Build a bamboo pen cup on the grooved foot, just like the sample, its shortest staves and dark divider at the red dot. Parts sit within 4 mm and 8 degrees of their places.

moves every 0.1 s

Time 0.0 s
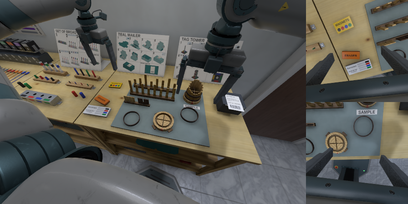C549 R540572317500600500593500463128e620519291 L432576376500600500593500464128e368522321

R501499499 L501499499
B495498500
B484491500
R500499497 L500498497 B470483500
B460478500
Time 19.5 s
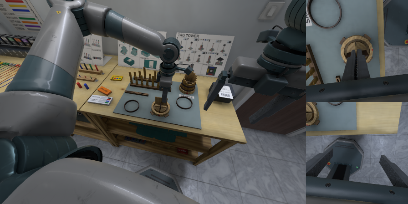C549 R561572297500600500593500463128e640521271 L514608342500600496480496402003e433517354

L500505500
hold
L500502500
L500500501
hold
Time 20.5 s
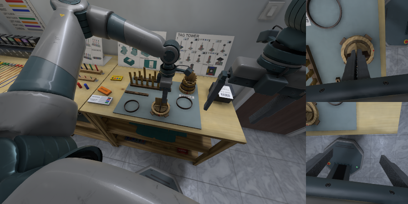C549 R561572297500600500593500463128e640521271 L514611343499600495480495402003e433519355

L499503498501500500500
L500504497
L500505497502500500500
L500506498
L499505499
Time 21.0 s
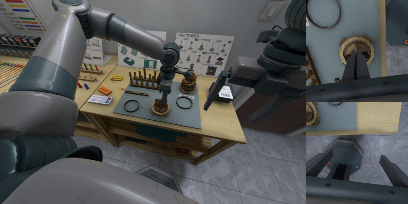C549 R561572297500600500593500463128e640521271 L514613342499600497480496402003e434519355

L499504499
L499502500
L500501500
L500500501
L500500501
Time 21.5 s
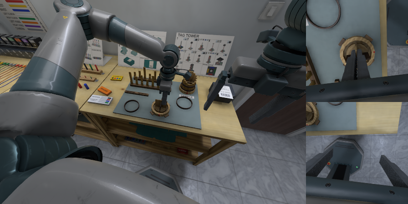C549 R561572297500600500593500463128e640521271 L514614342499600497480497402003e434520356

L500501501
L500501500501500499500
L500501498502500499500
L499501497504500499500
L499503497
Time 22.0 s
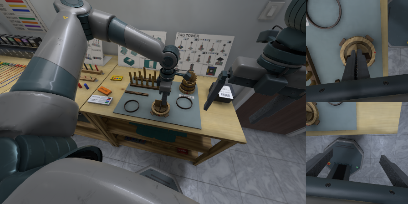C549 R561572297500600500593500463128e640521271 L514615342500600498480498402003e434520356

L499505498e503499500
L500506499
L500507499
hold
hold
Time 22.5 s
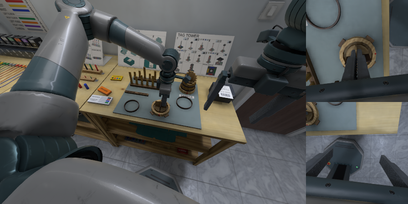C549 R561572297500600500593500463128e640521271 L514617342500600500480500402003e435520356

hold
hold
L499500499500500500511
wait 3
L500499499
hold
L500494499
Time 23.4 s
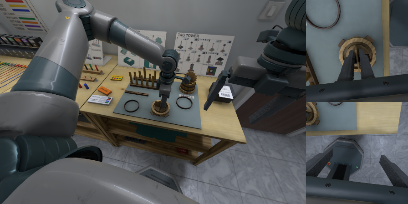C549 R561572297500600500593500463128e640521271 L514617342500600500480500402014e435521356

L500483499
L499467499
L499447499
L497440502e487471488
L493449509e484476489
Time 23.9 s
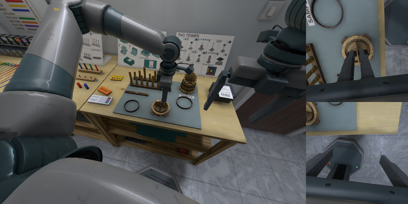C549 R561572297500600500593500463128e640521271 L514604342500600500480500402014e432514353

L485467522500500500508e478488492
L473485541e468504496
L462494558e460515498
L455498568e459519498
L452499571e461518497
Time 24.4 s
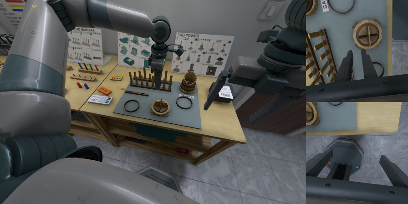C549 R561572297500600500593500463128e640521271 L503595358500600500480500402022e419514350

L452500572e467518497
L452500573e474516497
L452500573e480516498
L452499573e487515500
L452499573e493514502
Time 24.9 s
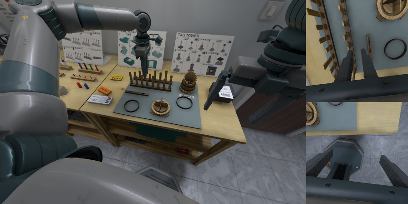C549 R561572297500600500593500463128e640521270 L484595388501600499480499402022e408520349

L452500572e501513505
L454500570e507513507
L460500562502501501500e512512508
L471499545e512509507
L483499527e510505505
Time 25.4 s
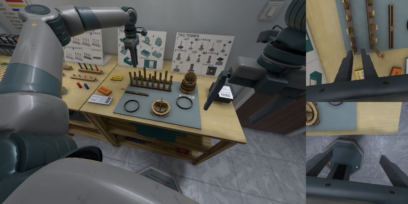C549 R561572297500600500593500463128e640521270 L466596414500600499480499402022e409525351

hold
L498498504501500500500
hold
hold
hold
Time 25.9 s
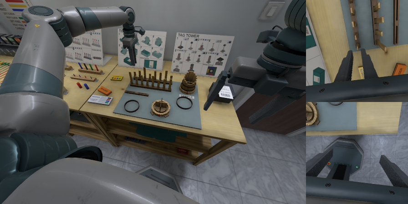C549 R561572297500600500593500463128e640521270 L464596418500600500479500402022e410526351

hold
hold
L501498498
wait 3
L501506498
L501516497
L501531497
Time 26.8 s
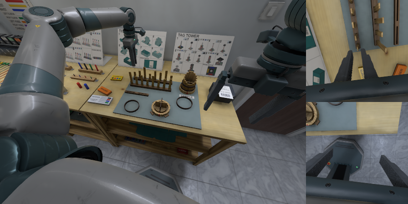C549 R561572297500600500593500463128e640521270 L464597418500600500479500402022e409526351

L501541498500499500500
L500541498e502520505
L500533499e504513504
L500519499e504508503
hold
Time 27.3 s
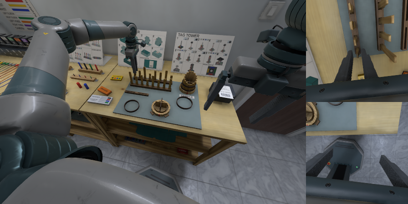C549 R561572296500600500593500463128e640521270 L464612417500600500480500402022e409532352

hold
L500499498500500500478
hold
hold
hold
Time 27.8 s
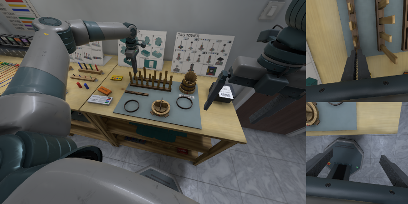C549 R561572297500600500593500463128e640521270 L464612417500600500480500402004e409533353

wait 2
L500487499
L501472498
L503448496
L506431489e504469494
L516426471e500463490
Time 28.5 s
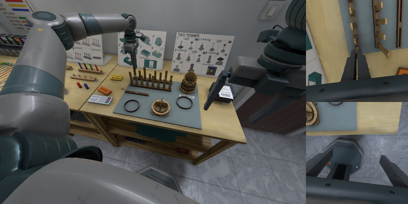C549 R561572296500600500593500463128e640521270 L465600416501600500480500402004e409527351

L526434452500499501500e497462487
L535456435500497501500e496471489
L539476427499496500500e496479491
L542491423499495500500e500485494
L543497422499494500500e505486496
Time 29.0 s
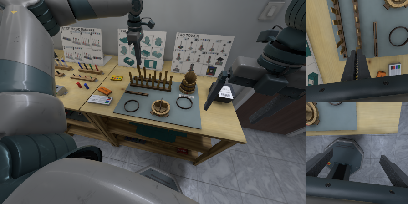C549 R561572297500600500593500463128e640521271 L478582394500600501484501401004e406515347

L544499421499493500500e511487499
L543500420499493499500e517484500
L543500420498493499500e523483501
L543500420498493499500e529480501
L544500420498494499500e536479501
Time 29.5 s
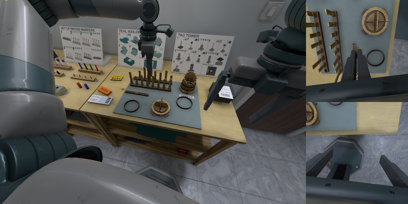C549 R561572297500600500593500463128e640521271 L496582363500600501493501400004e412508346

L543500421499494499500
L541500424
L537502431499497500500
L527511449
L517522468e528500505
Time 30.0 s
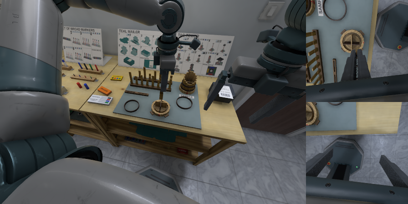C549 R561572297500600500593500463128e640521271 L511583335500600501499501400004e429499346

L507542486499499499500e517516511
L501557496e513527516
L498557501e509531517
L498545502e507526513
L499526501e504516508
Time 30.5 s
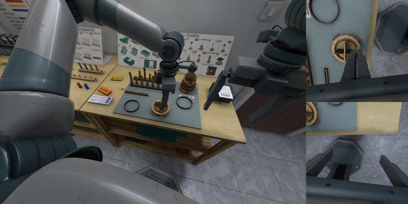C549 R561572297500600500593500463128e640521270 L513602332500600500500500400004e435507351

Le502508504
hold
hold
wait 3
L499500500
L498500500
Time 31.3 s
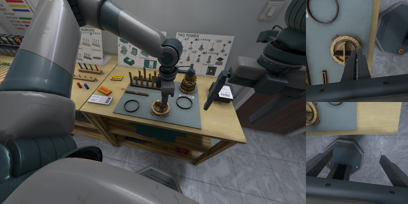C549 R561572297500600500593500463128e640521271 L513605332500600500500500400004e435509351

hold
hold
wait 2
L499499500
L497500502499500500500
L496501503
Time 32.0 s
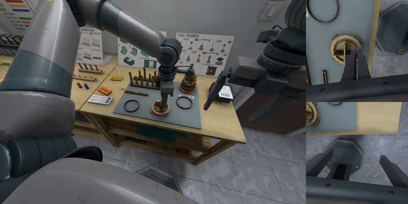C549 R561572297500600500593500463128e640521271 L512605333500600500500500400004e434509352

L496503502
L498503501
L499503499
L500502498
L499504498
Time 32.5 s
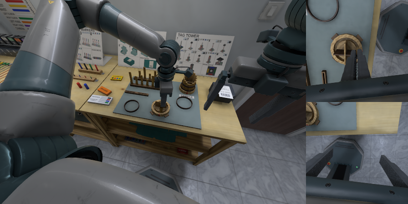C549 R561572297500600500593500463128e640521271 L511607333500600500500500400004e433510352

L499505499
L499506499
L500506499
L500506499
L500506499
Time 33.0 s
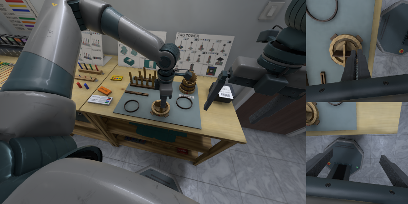C549 R561572297500600500593500463128e640521271 L511610333500600499500499400004e434512353

hold
hold
hold
hold
L499499499500500500510
hold
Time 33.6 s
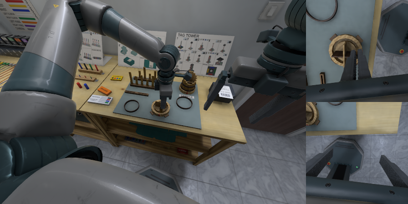C549 R561572297500600500593500463128e640521271 L511610333500600499500499400015e434513353

hold
hold
hold
hold
L500496499
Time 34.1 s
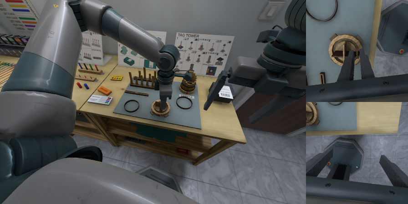C549 R561572297500600500593500463128e640521271 L511610333500600499500499400014e434513353

L500485500
L499472503e494483492
L496459512501501500500e487479489
L493457525501501500508
L487467547500503500500
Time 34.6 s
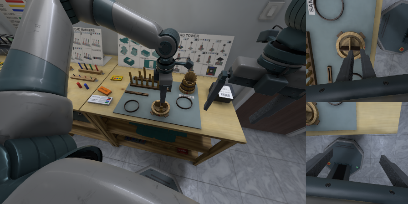C549 R561572297500600500593500463128e640521271 L510598338500600500499500400023e430507350

L482482565500504500500
L479494578500505500500e475520504
L478499582500506500500e481520504
L478500583501507500500e488519505
L477500584501508501500e494520506
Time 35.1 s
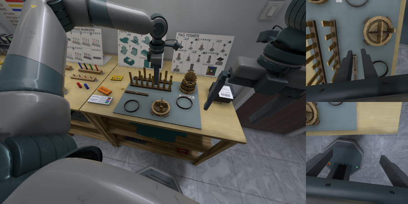C549 R561572297500600500593500463128e640521270 L502595369501600499491499400022e420513350

L477500584502508501500e501518507
L477501584501508501500e509519509
L478501584501507500500e515519510
L479501580501506500500e520518510
L482501566502504500500
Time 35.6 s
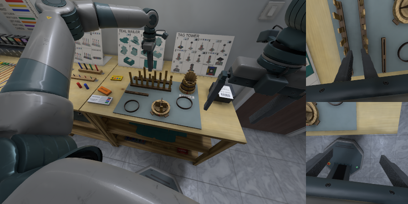C549 R561572297500600500593500463128e640521270 L493595403501600498481498402022e422520353

L487500548
L493500527
hold
hold
hold
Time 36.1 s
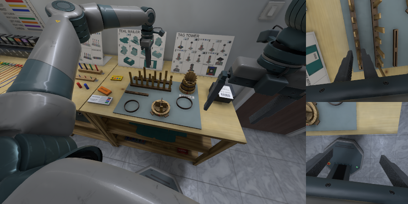C549 R561572296500600500593500463128e640521270 L490596412500600500480500402022e426523355

hold
L500499499
hold
L500504499
L501512498
L501526498
L501538498
